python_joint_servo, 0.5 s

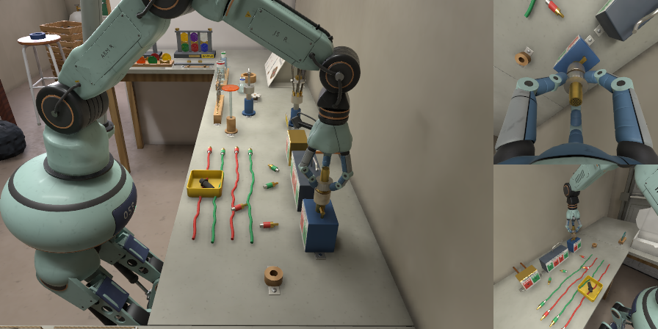R joints 7 33 77 1 62 -29, 562 -70 175, 0 0 -100, 93 36 0, 31, tips 0 -23 146, 22 11 145, -20 12 145. Torso joints 241. Camera 459 -748 618, -9 85 -52, 99 11 0
arm.servo_j([0.123, 0.568, 1.338, 0.022, 1.076, -0.499])
arm.gripper.move(0.031)
arm.move_thumb(0.000, -0.023, 0.146)
arm.move_index(0.022, 0.011, 0.145)
arm.move_middle(-0.020, 0.012, 0.145)
torso.move(0.241)

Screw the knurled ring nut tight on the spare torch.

arm.servo_j([0.124, 0.566, 1.338, 0.024, 1.072, 0.607])
arm.gripper.move(0.016)
arm.move_thumb(0.000, -0.005, 0.137)
arm.move_index(-0.002, 0.001, 0.133)
arm.move_middle(-0.002, -0.001, 0.134)
